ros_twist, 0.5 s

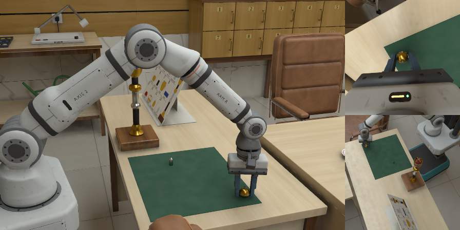R 647 -191 18, 0 0 -100, -88 47 0, 34. Camera 20 -939 651, 42 83 -37, 89 -45 1

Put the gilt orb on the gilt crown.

twist: {linear: {x: -0.004, y: 0.009, z: 0.030}, angular: {x: 0.00, y: 0.00, z: 0.05}}
gripper: {position: 0.022}
